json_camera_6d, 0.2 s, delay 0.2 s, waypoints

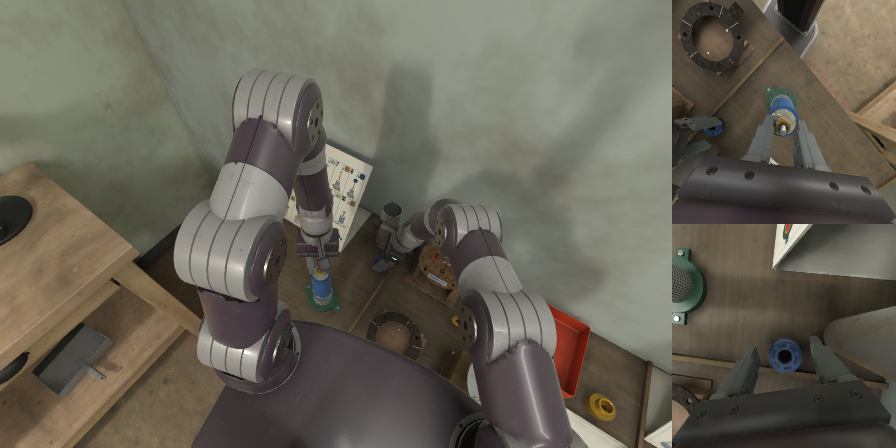R 143 104 977, -33 43 84, 32 -79 52, 70. L -41 109 783, 1 69 73, -100 1 -1, 29. Base. Head 24 56. Camera 925, 0 -56 -83
{"right": {"position": [0.143, 0.104, 0.977], "rotation": [-0.890, -0.439, -0.123, 0.317, -0.790, 0.524], "gripper": 0.070}, "left": {"position": [-0.041, 0.109, 0.783], "rotation": [0.014, 0.728, -0.685, -1.000, 0.014, -0.005], "gripper": 0.029}, "base": [0.000, 0.000, 0.000], "head": [0.419, 0.977]}

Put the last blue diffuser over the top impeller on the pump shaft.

{"right": {"position": [0.143, 0.104, 0.977], "rotation": [-0.890, -0.437, -0.126, 0.314, -0.791, 0.525], "gripper": 0.070}, "left": {"position": [-0.078, 0.077, 0.764], "rotation": [0.023, 0.728, -0.685, -1.000, 0.020, -0.013], "gripper": 0.029}, "base": [0.000, 0.000, 0.000], "head": [0.415, 0.978]}
